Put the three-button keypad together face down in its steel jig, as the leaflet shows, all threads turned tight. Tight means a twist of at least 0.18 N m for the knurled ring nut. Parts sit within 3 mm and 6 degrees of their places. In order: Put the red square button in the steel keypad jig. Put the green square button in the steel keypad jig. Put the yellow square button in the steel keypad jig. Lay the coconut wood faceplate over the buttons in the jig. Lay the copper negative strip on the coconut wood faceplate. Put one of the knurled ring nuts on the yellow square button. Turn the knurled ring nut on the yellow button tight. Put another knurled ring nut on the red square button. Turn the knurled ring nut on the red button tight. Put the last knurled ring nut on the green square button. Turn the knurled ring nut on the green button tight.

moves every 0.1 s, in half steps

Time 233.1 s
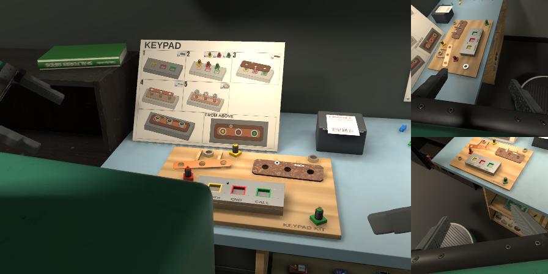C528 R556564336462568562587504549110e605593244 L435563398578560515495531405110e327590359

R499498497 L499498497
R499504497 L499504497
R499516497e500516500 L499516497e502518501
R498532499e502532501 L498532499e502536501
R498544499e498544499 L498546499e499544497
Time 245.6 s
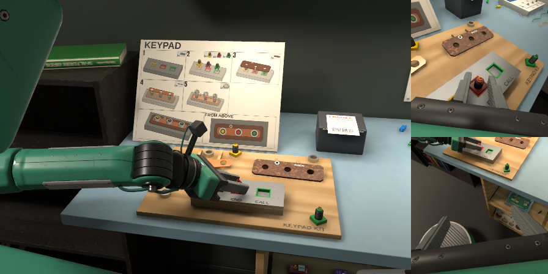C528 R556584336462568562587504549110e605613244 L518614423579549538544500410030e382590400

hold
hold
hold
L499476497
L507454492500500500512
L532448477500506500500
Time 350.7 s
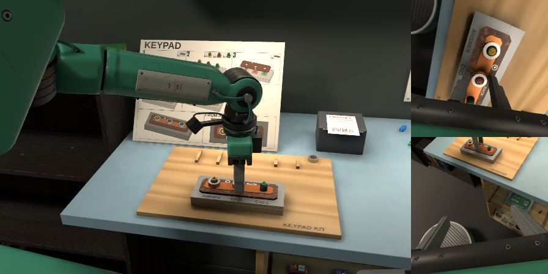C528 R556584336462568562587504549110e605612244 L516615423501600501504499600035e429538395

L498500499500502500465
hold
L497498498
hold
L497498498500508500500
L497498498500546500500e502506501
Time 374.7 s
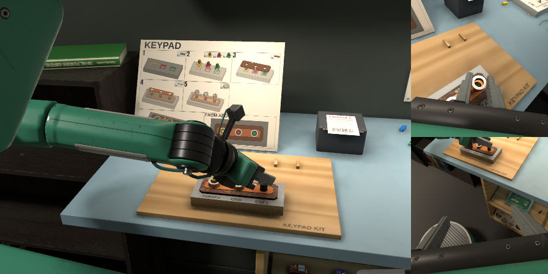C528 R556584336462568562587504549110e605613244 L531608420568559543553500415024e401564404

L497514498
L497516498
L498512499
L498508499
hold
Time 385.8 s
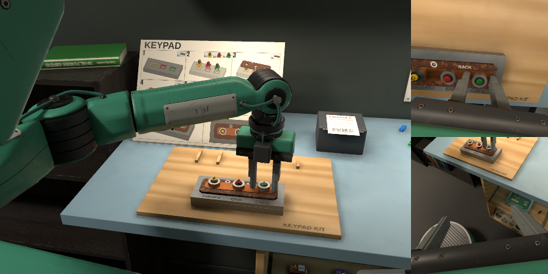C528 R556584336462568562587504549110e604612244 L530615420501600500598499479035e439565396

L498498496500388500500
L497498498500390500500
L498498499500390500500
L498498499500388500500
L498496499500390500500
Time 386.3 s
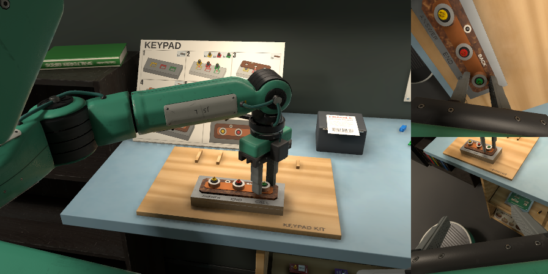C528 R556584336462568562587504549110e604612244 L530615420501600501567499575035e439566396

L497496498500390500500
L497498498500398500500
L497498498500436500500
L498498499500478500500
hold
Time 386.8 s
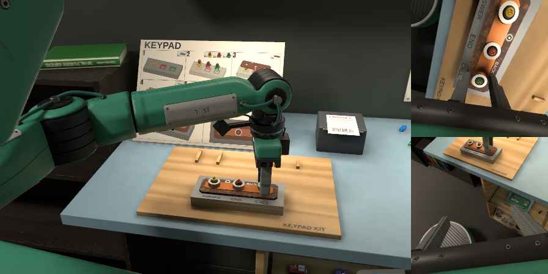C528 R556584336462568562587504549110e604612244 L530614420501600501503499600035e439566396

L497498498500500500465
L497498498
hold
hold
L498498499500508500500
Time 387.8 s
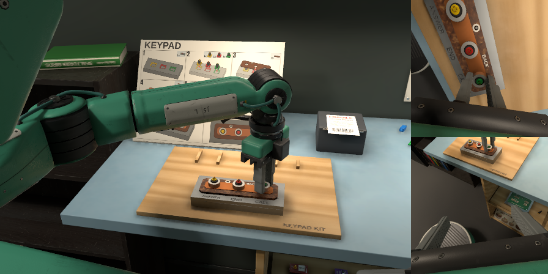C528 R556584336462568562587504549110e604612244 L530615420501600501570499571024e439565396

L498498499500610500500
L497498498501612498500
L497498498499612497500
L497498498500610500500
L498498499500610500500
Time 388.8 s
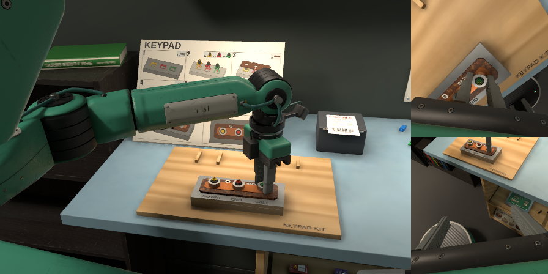C528 R556584336462568562587505549110e604612244 L530615420500600501528501404024e439564396

L497498498500612500500
L497498498498612499500
L497498498500610500500
L497498498500610500500
L497498498499612502500
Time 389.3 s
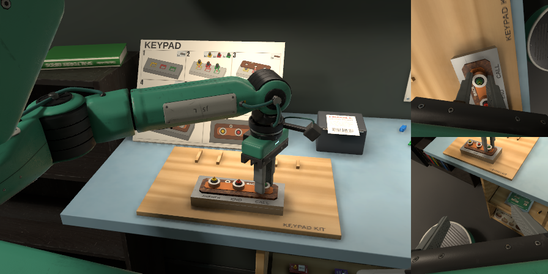C528 R556584336462568562587504549110e604612244 L530615420501600501431501427024e438564396

L497498498499612502500
L497498498500612500500
L497498498500612500500
L497498498500610500500
L498498499500610500500
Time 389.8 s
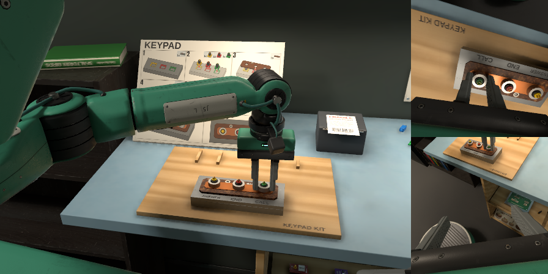C528 R556584336462568562587504549110e604612244 L530615420501600500403501523024e439564396

L498498499500612500500
L498498499500612500500
L498498499500602500500
L498498499500566500500
L497498498503524499500
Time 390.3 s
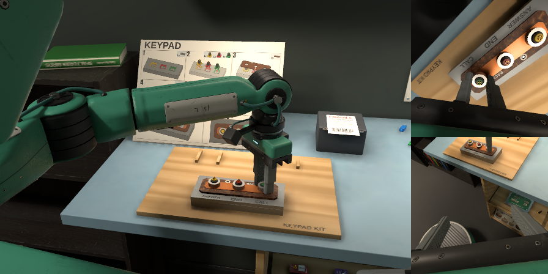C528 R556584336462568562587504549110e604612244 L530615420500600500457500590024e439564395

hold
L498498499500500500500
hold
hold
L498498499501500498511
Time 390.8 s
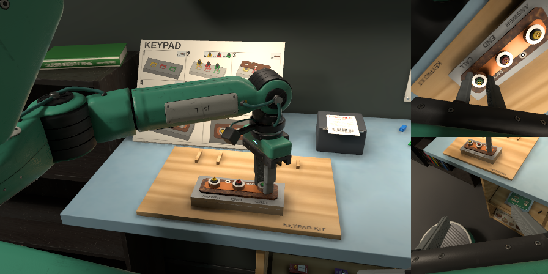C528 R556584336462568562587504549110e604612244 L530615420500600500459500591024e439564395

hold
hold
L497498498
L497498498500492500500
L497498498500454500500
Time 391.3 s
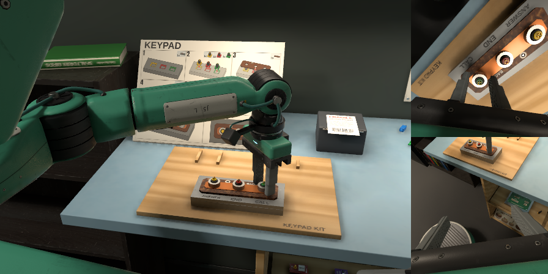C528 R556584336462568562587504549110e604612244 L530615420501600501457500590035e439564396

L497498498500412500500
L498498499500392500500e507510497
L498498499500390500500
L498498499500390500500
L497496498500390500500
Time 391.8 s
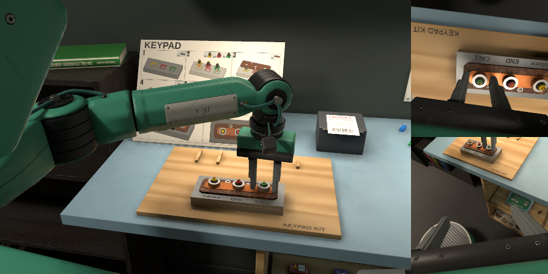C528 R556584336462568562587504549110e605612244 L530615420500600500402500518035e439565395

L497498498500390500500
L497498498500390500500
L498498499501388498500
L498498499501388498500
L497498498500388500500
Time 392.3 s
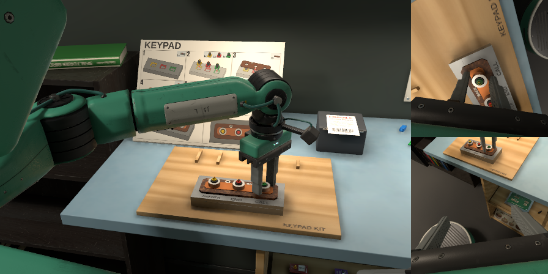C528 R556584336462568562587504549110e605612244 L530615420501600501435501424035e439565396

L497496498500390500500
L498496499500388500500
L498498499500390500500
L497498498500390500500
L497498498500388500500
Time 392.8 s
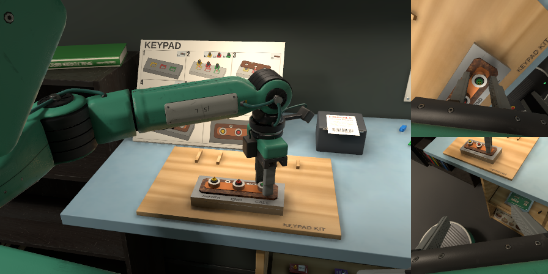C528 R556584336462568562587504549110e605612244 L530615420500600500522500402035e439565396

L498498499500388500500
L498498499500390500500
L497498498500388500500
L497498498502390501500
L498498499502390501500
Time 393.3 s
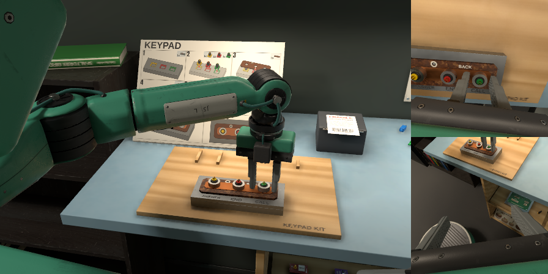C528 R556584336462568562587504549110e605612244 L529615420500600500598500480035e439564396

L498496499500388500500
L497496498500390500500e505510499
L497498498500390500500
L497500498500390500500
L498498499500390500500
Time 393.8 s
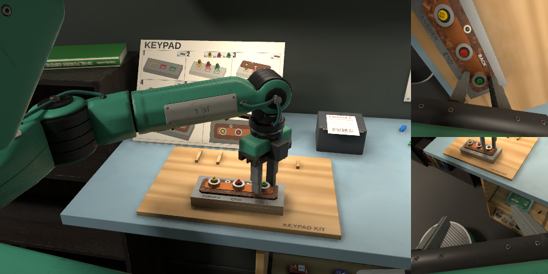C528 R556584336462568562587504549110e605612244 L529615420501600500567499574035e439566396

L498498499500388500500
L497498498500396500500
L497498498500436500500
L497498498500476500500
hold
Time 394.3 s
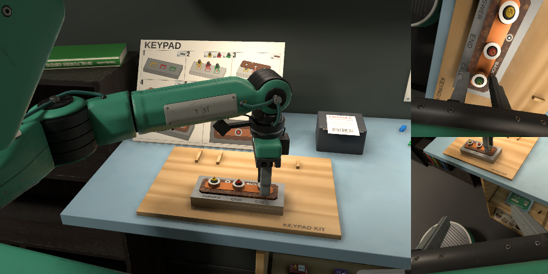C528 R556584336462568562587504549110e605612244 L530615420501600500502500600035e439566396

L498498499500502500465
hold
hold
hold
L498498499500508500500
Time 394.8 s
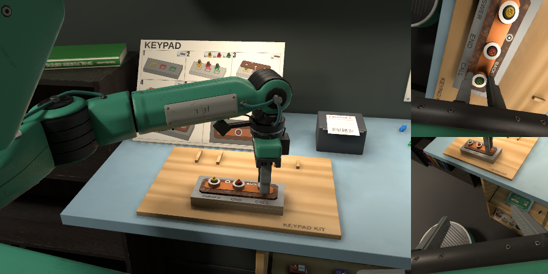C528 R556584336462568562587504549110e605612244 L530615420500600500504500600024e439566396

L498498499501546498500
L497498498501586498500
L497498498500608500500
L498498499500612500500
L498498499500610500500
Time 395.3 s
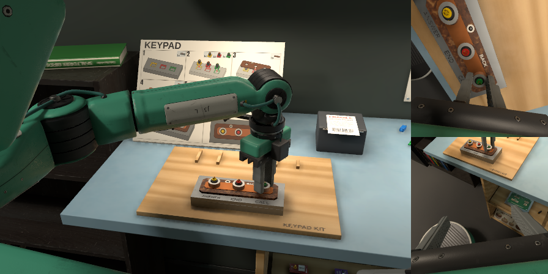C528 R556584336462568562587504549110e605612244 L530615420500600500577500563024e439565396

L497498498501612498500
L497498498501610498500
L497498498500610500500
L498498499500610500500
L498498499500612500500
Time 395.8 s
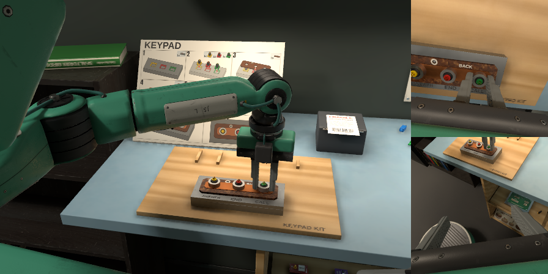C528 R556584336462568562587504549110e605612244 L530615420501600500594500466024e439565396

L497498498500610500500
L497498498500612500500
L497498498500612500500
L497498498500612500500
L497498498500610500500
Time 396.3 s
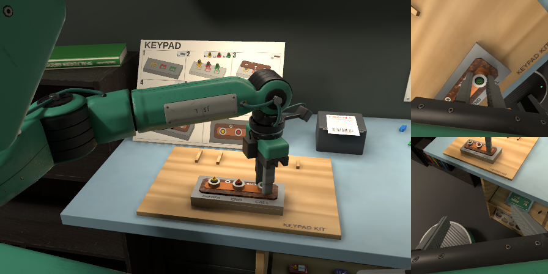C528 R556584336462568562587504549110e605612244 L530615420501600501518501402024e439564396

L497498498500610500500
L497498498500612500500
L497498498500612500500
L497498498500612500500
L497498498499612502500
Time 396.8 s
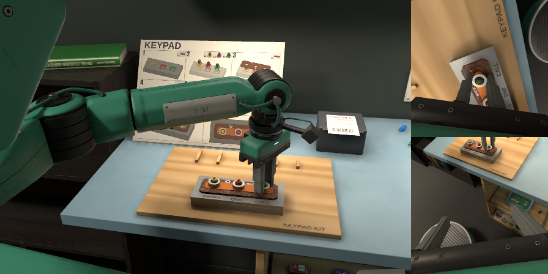C528 R556584336462568562587504549110e605612244 L530615420501600501423501436024e438564396

L498498499499610502500
L498498499500610500500
L497498498500612500500
L497498498500610500500
L498498499500612500500
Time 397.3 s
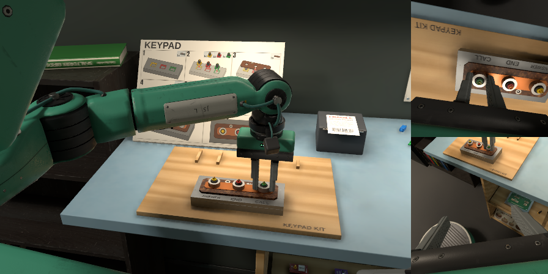C528 R556584336462568562587504549110e605612244 L530615420501600500405500533024e439564396

L498498499500612500500
L498498499500612500500
L498498499500604500500
L498498499500564500500
hold
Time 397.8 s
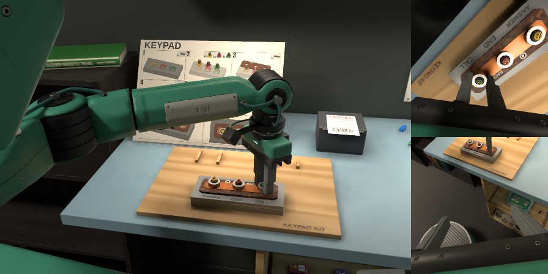C528 R556584336462568562587504549110e605612244 L530615420500600500458500591024e439564395

hold
L497498498501500498500
hold
hold
L498498499500500500511
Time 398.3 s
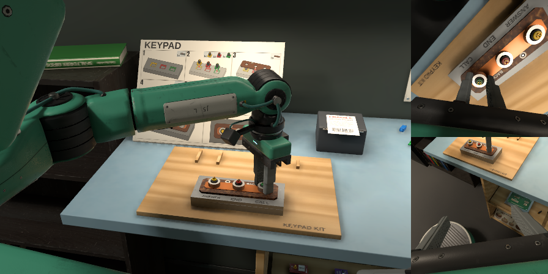C528 R556584336462568562587505549110e605612244 L530615420501600500459500591024e439564396

hold
hold
hold
L497498498500492500500
L497498498500454500500
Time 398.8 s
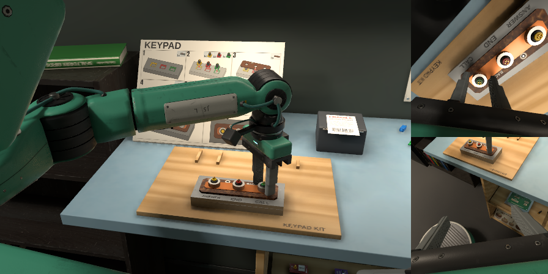C528 R556584336462568562587504549110e605612244 L530615420501600500453500588035e439564396

L497498498500412500500
L498498499500392500500
L498498499500390500500
L498498499500390500500
L497496498500390500500e505508499
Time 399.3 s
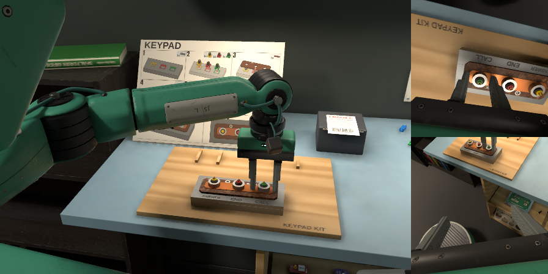C528 R556584336462568562587504549110e605612244 L530615420500600500400500508035e439564395

L497496498500390500500
L497498498501390498500
L498498499501390498500
L498498499500388500500
L498498499500388500500
